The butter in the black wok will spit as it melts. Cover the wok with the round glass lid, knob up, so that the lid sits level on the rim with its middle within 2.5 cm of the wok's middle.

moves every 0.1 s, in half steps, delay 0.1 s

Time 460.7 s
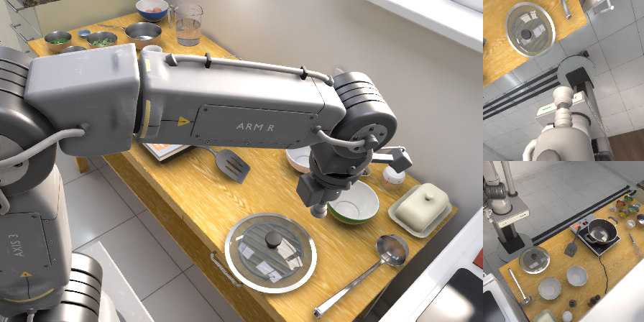C545 R541618344503600509541507409040e455559318

hold
R499504504500498500500
R498512511499496497500
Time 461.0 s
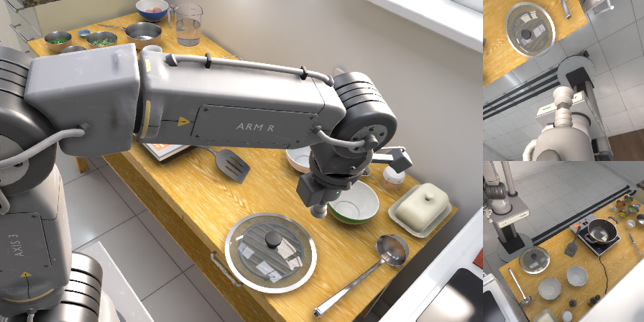C545 R541618345503600509542507409040e455559318

R495528523501494496500
R491546535501492496500
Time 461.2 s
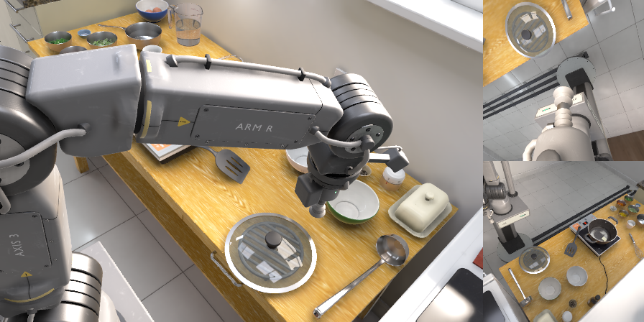C545 R540621347505599509544506410040e455559318

R491562547502490494500
R487574556502488494500
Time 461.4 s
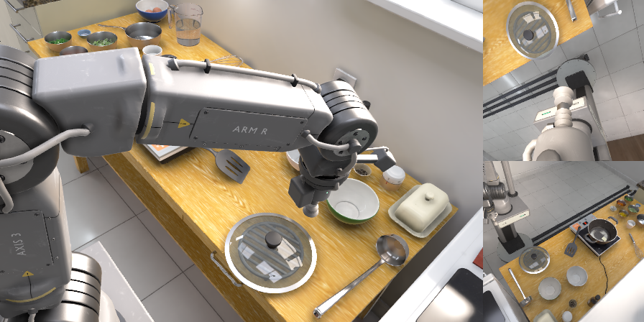C545 R539628352507599510547505412040e455559319

R487582561502488494500
R488586562503488492500
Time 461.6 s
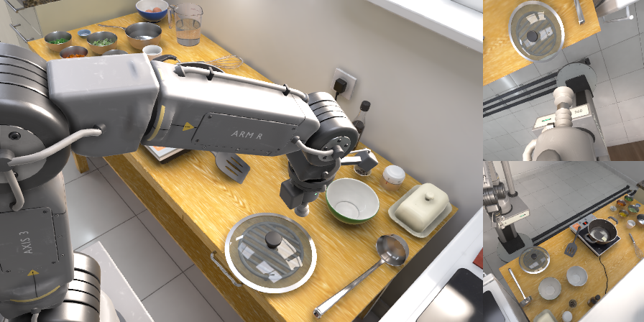C545 R538637359508599510552504414040e458560320

R489584557503488492500
R489576553500488493500e530506527
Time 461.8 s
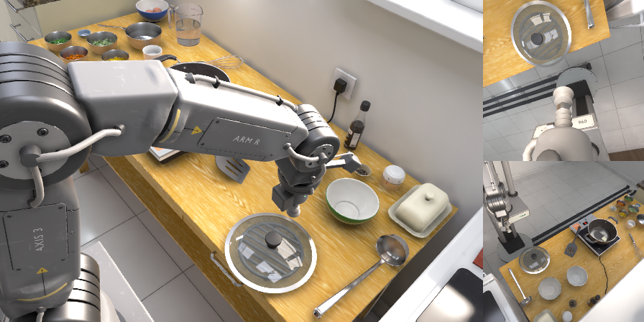C545 R536646365511599512556504417040e461560322

R492576549500488493500e531510537
R494582553503488492500e535514542
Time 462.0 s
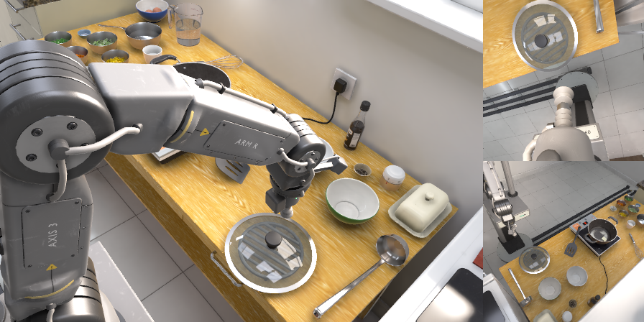C545 R535655371513598512560502420040e465561326

R495588552503488492500e543518547
R496592550502490494500e546522554
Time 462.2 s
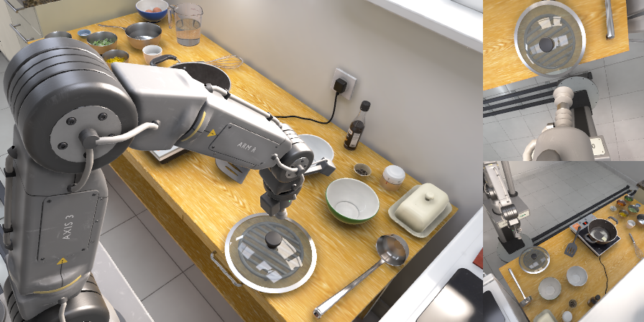C545 R535665377515598513563501423040e470563331

R497594548502490494500e545530563
R502596544502490494500e542538571
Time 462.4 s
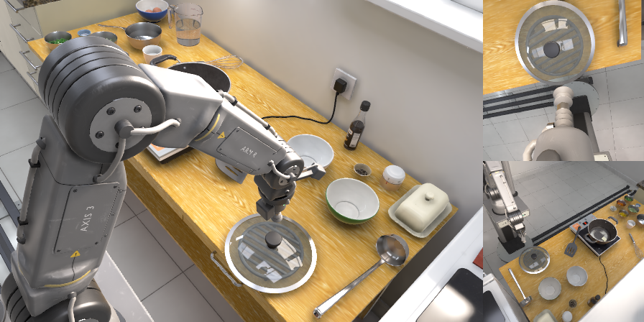C545 R535675382516598514566500425040e475567338

R504592538502492494500e538542573
R506582528e532542564
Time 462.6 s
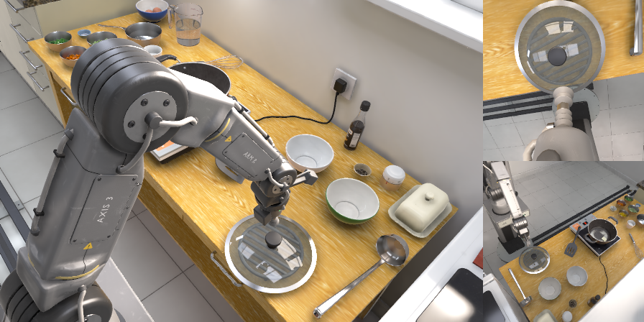C545 R535686386518597515569499427040e479571347

R507566519501498498500e528538549
R507544512e520526532
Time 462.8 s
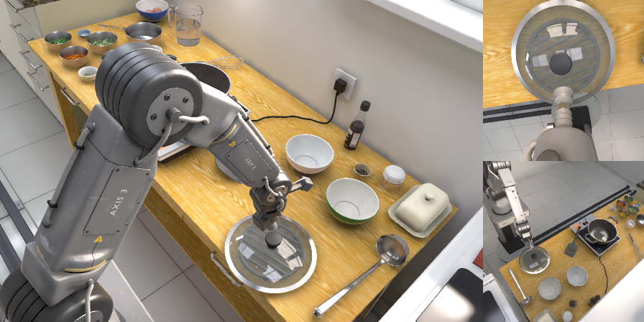C545 R536693389518597516569499428040e482576352

R504526505
R502512501
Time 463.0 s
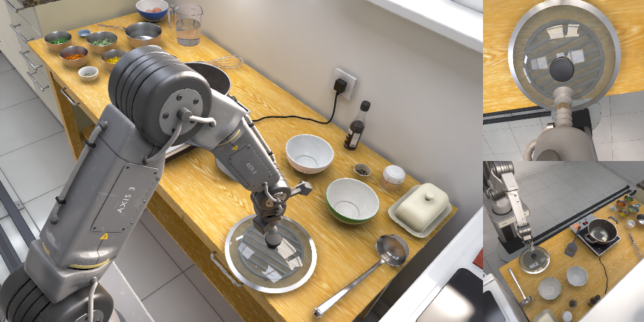C545 R536696389518597516569499428040e484578355

hold
hold
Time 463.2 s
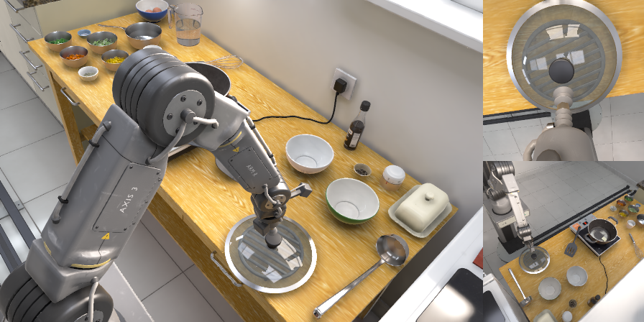C545 R537697389518597516569499428040e484578355

R501506503
R501516506
R505530508498498499500e510522521
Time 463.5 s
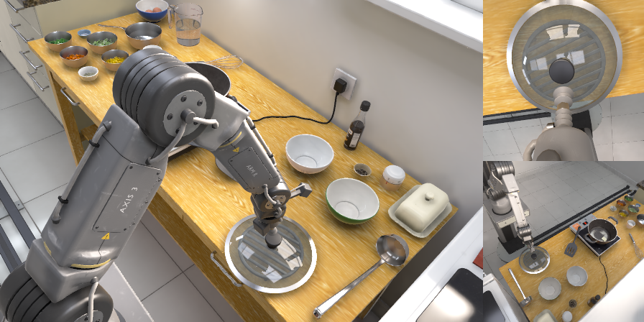C545 R537698390518597516569499428040e485579356

R506542509498498499460e517528525
R506544509e523528520
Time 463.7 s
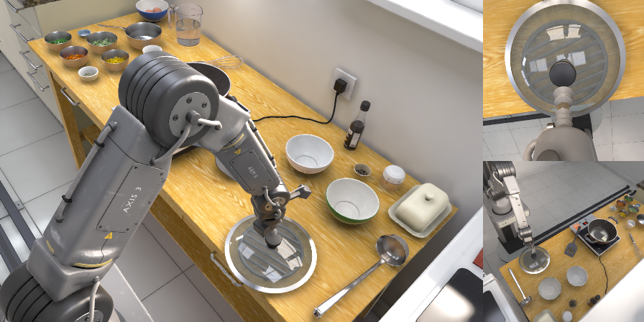C545 R537702391518597515570498429040e487582358

R507536507e523524513
R505528503e518520509
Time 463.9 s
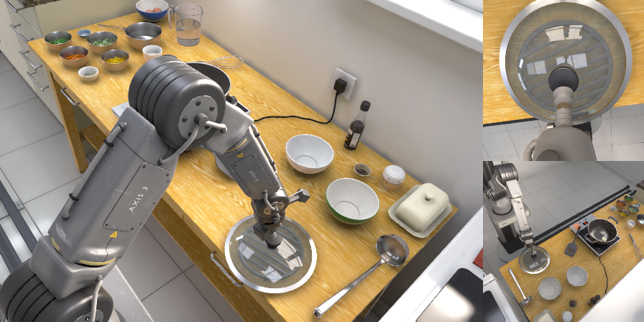C545 R538706392518597515570498429040e490585360

R503520502
R503518502
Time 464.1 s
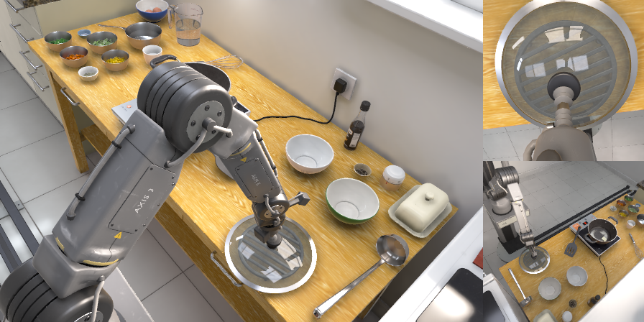C545 R538709392519597515570498429000e491587361

R503518502
hold
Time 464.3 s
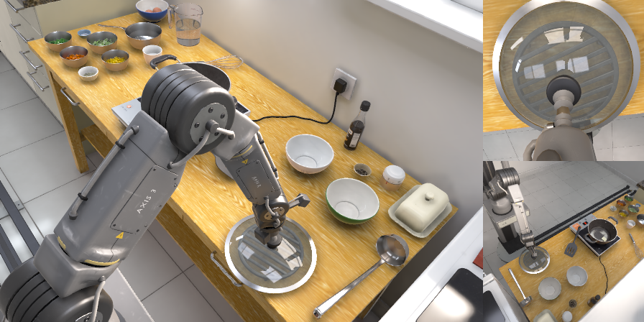C545 R539710392519597515570498429000e492588361

hold
R500498500
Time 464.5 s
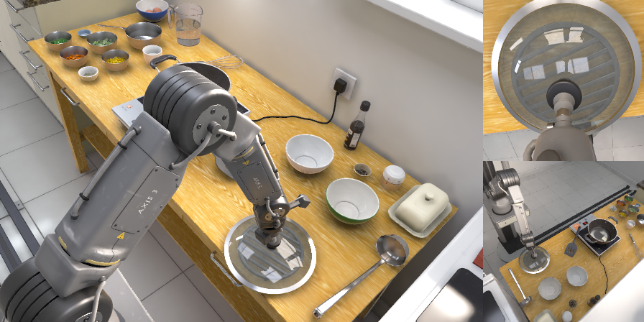C545 R539711392518597515570498428000e492588361

R500486500
R499462502
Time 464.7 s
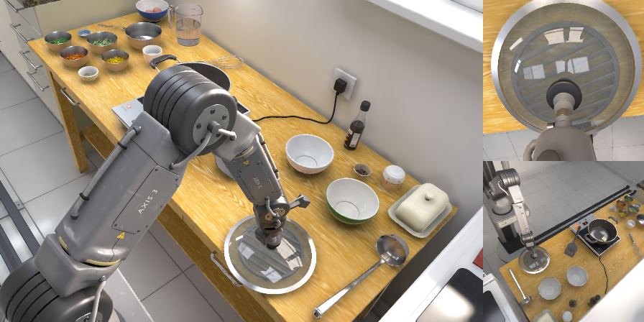C545 R539711392518597515570498429000e491587361

R498440503
R498422506
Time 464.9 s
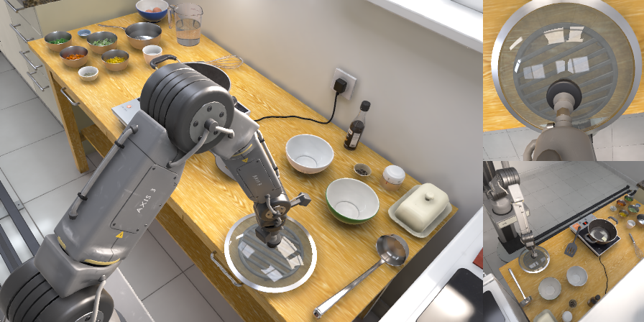C545 R539706392518597515570498428000e488584360

R498412513e443460492
R497406527501496498500
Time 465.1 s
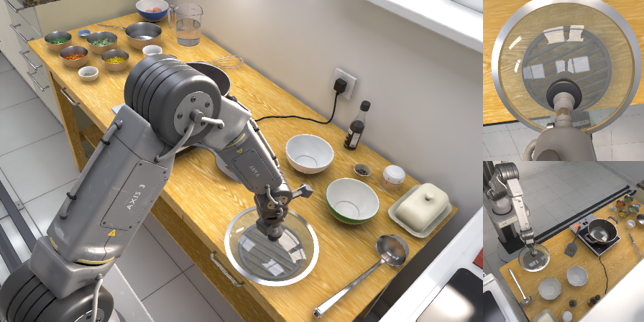C545 R539700393518597515570498429000e485581359

R494406542501494498500
R493414555501492498500
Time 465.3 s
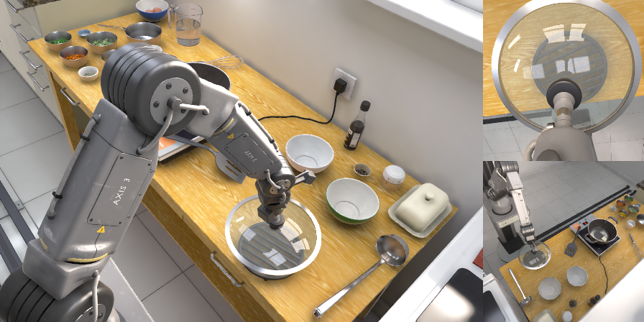C545 R538687397518597515571498430000e476576358

R491426568501490498500
R490440582501488498500
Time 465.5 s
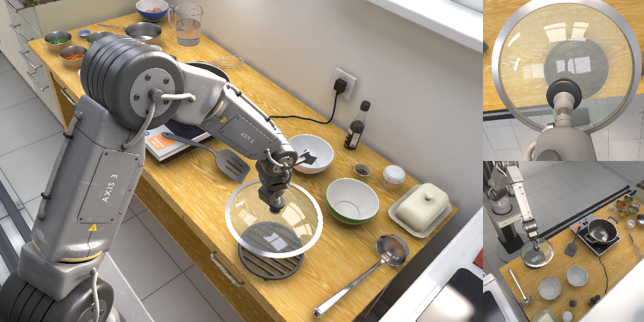C545 R537678403518597516573498432000e472574358

R488452588500486500500
R486464594500486500500
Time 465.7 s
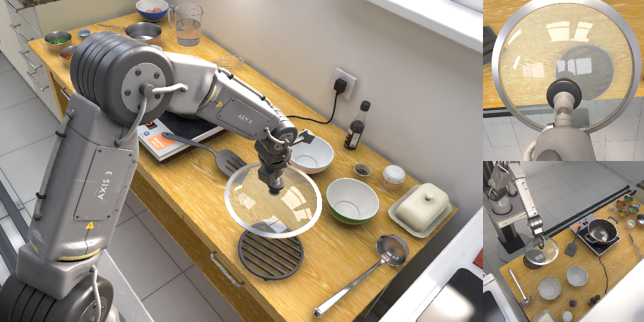C545 R536672413517597517577498436000e470576361

R485472596501486498500
R484478597503484499500
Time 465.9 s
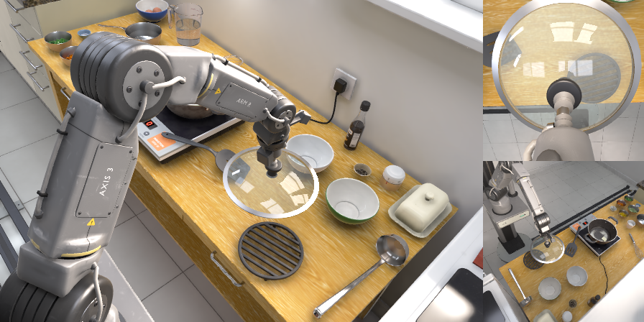C545 R534669423516597517580498440000e470579365

R486482598503484499500
R488486599501484498500
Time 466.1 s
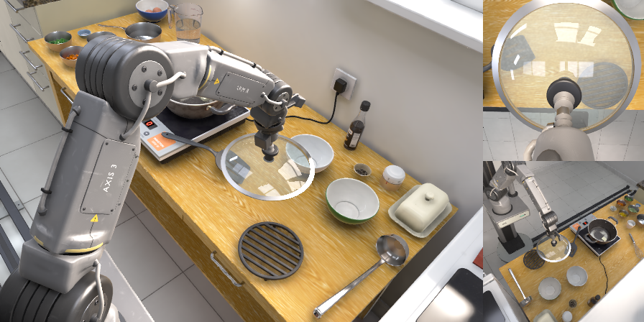C545 R533667434514597518584498445000e471583370

R486488598501486498500
R487490592503486499500
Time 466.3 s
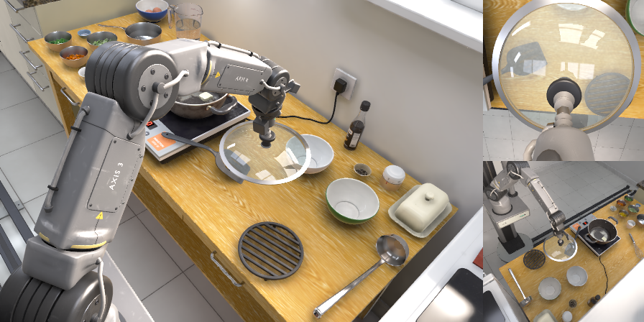C545 R531666445514597519587497450000e472588375

R487492585503488499500
R489494572503490499500
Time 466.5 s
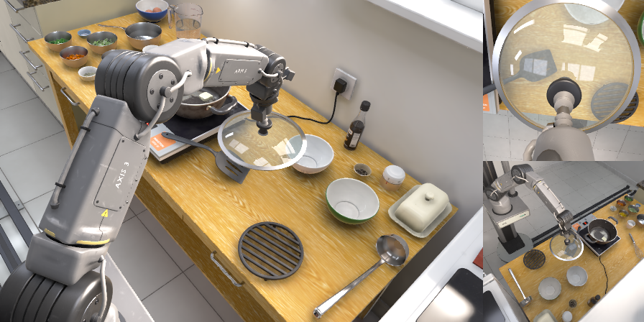C545 R530665455512597520589498455000e473595380

R492496557501492498500
R496496538501494498500
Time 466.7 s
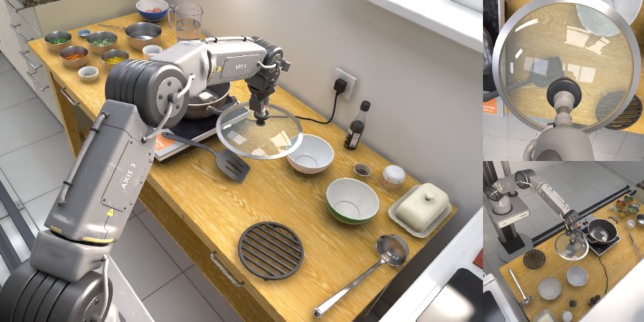C545 R529665463512597520591498458000e474600383

R497496522
hold
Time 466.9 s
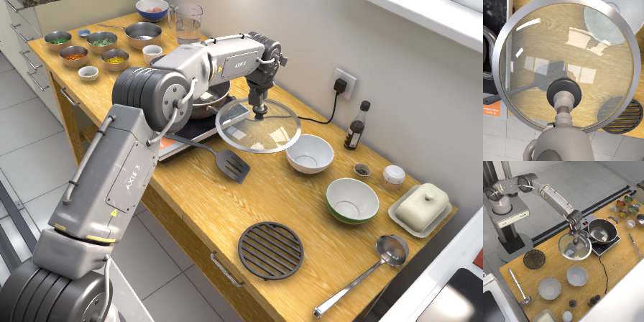C545 R528665467512597520591497460000e475603385

R499494502
hold
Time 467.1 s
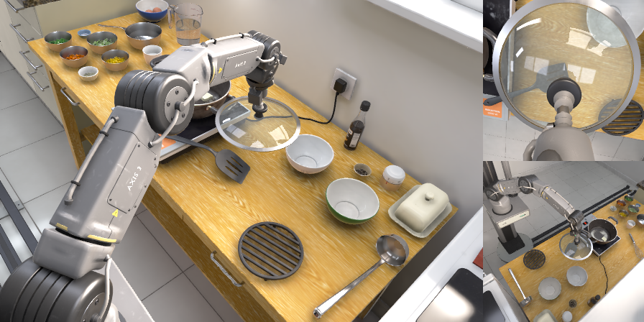C545 R528665467512597520591498460000e475603385

hold
hold
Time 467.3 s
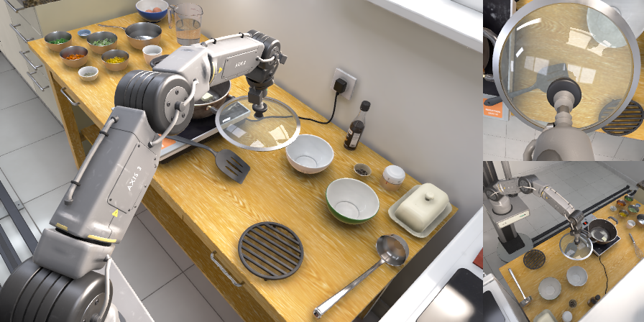C545 R528665467512597520591498460000e475603385

B500506500
B500517500
